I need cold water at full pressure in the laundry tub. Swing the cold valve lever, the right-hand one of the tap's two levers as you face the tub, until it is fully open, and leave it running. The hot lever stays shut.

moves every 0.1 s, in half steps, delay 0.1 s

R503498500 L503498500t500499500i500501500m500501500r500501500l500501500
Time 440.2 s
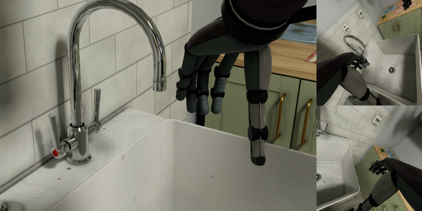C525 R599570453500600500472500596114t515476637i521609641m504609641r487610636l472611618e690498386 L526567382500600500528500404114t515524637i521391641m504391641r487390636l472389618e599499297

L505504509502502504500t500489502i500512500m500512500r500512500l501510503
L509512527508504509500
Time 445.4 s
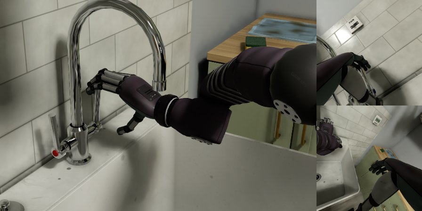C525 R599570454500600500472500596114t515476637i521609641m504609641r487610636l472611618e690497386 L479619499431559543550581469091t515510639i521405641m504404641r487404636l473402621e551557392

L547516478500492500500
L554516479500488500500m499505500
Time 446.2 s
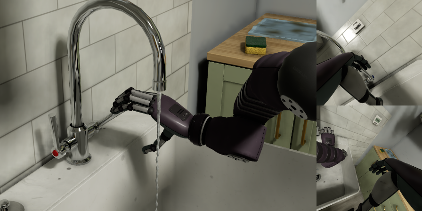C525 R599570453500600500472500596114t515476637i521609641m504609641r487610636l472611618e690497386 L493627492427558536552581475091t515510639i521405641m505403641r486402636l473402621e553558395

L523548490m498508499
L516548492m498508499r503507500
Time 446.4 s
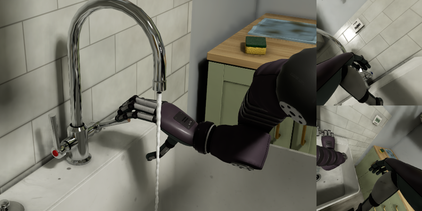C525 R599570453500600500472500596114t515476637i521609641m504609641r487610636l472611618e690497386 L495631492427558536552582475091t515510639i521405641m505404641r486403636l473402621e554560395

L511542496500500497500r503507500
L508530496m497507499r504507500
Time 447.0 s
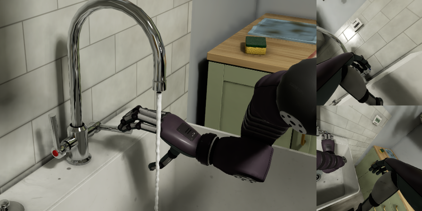C525 R599570453500600500472500596114t515476637i521609641m504609641r487610636l472611618e690498386 L496635491426557536551582475091t515510639i521405641m505403640r486400635l473402621e554563397

L507512498t500506500i500495500m496505500r505509502l500494500
L507492498t500514498i500485500m495494501r506499502l500489499
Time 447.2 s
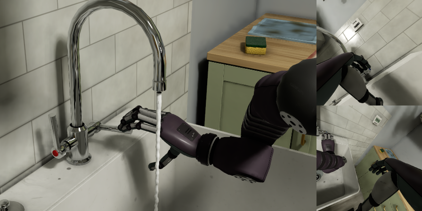C525 R599570453500600500472500596114t515476637i521609641m504609641r487610636l472611618e690498386 L496635491426556536551583475091t515511639i521405641m505403640r486400635l473402621e554563397

L510468497m495492501r507498502
R502498497 L521444496m495491500r506496502
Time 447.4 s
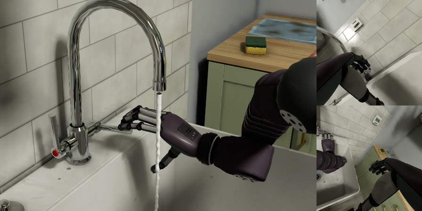C525 R599571454500600500472500596114t515476637i521609641m504609641r487610636l472611618e690498386 L497634491427558535552582475112t515523638i521392641m502398641r490397637l472392620e554561396

L536432493m498492500r502496501l500497498
L563438488m501495499r499494499
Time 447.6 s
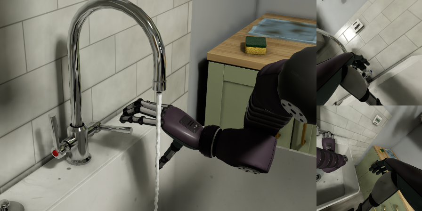C525 R599570453500600500472500596114t515476637i521609641m504609641r487610636l472611618e690498386 L499628491427558536553581475114t515524637i521390641m502393641r491395638l472391619e554556395

L585448482500502500500m502498499r498495498
L602458473500510500500r497496498l500501501e512446484
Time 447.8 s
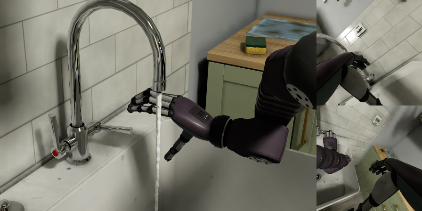C525 R599570453500600500472500596114t515476637i521609641m504609641r487610636l472611618e690497386 L506623490427559536553581474114t515524637i521390641m503391641r490392637l472389618e556551394

L605466463500518500500m501500500r498498499e507442475
L593476458500526500500l500501501e499446469
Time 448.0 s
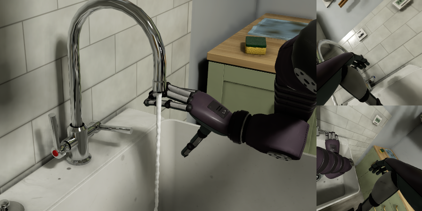C525 R599570453500600500472500596114t515476637i521609641m504609641r487610636l472611618e690498386 L516620487429559540551581472114t515524637i521390641m504391640r488390636l472390619e557545392

L576484461500528500500l500499499
L557492469500526500500
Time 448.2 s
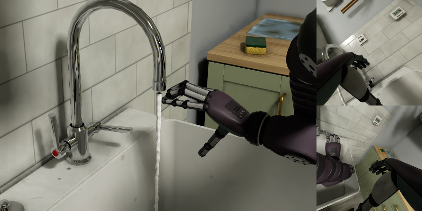C525 R599570453500600500472500596114t515476637i521609641m504609641r487610636l472611618e690497386 L523618484433558546549581467114t515525637i521390641m504391640r488390636l472391619e557541389

L541494476498522499500
L524496486
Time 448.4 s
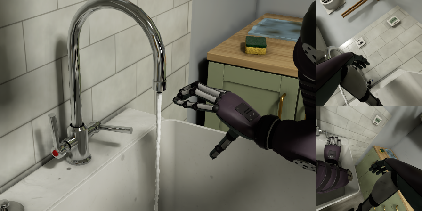C525 R599570453500600500472500596114t515476637i521609641m504609641r487610636l472611618e690497386 L528618482437559550546581464114t515525637i521390641m504391641r488390636l472393620e557538387

L511496493500506500500
hold
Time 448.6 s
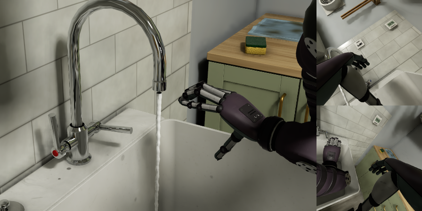C525 R599570453500600500472500596114t515476637i521609641m504609641r487610636l472611618e690497386 L529618482438559552545581462114t515525637i521390641m504391641r488390636l472393620e557537386

hold
hold
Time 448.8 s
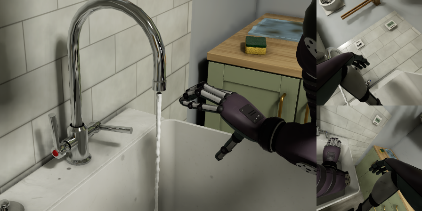C525 R599570453500600500472500596114t515476637i521609641m504609641r487610636l472611618e690497386 L529618482438559552545581462114t515525637i521390641m504391641r488390636l472393620e556537386

L501498498
hold
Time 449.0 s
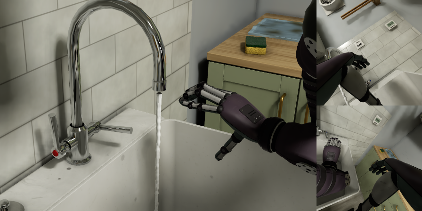C525 R599570453500600500472500596114t515476637i521609641m504609641r487610636l472611618e690497386 L529618482438559552545581462114t515525637i521390641m504391641r488390636l472393620e556537386

L500498497
hold
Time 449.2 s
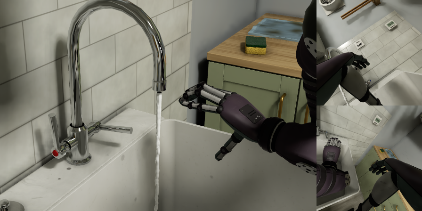C525 R599570453500600500472500596114t515476637i521609641m504609641r487610636l472611618e690497386 L529618482438559552545581462114t515525637i521390641m504391641r488390636l472393620e556537386

hold
hold
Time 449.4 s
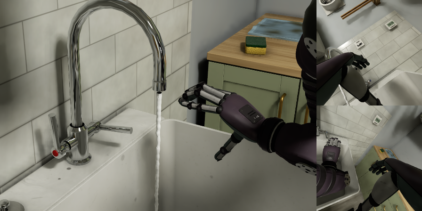C525 R599570453500600500472500596114t515476637i521609641m504609641r487610636l472611618e690497386 L529618481438559552545581462114t515525637i521390641m504391641r488390636l472393620e556537386

hold
L503498500
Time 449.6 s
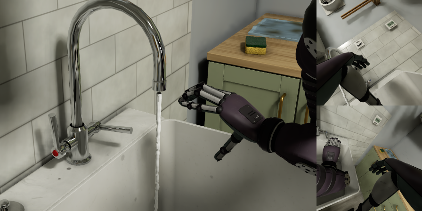C525 R599570453500600500472500596114t515476637i521609641m504609641r487610636l472611618e690497386 L529618481438559552545581462114t515525637i521390641m504391641r488390636l472393620e556537386

hold
hold
